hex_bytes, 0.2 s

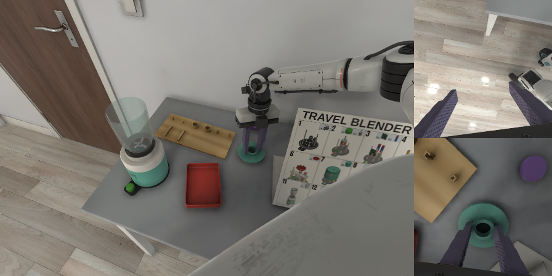R 164 571 445, 3 99 -17, 98 0 20, 42. L -426 394 24, 0 100 0, 100 0 -1, 100. Base. Head -30 49. Camera 1359, 0 75 66, 100 0 0

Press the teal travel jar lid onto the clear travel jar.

7FF80A7FE800800800BF480080080080080080037D800800800800800
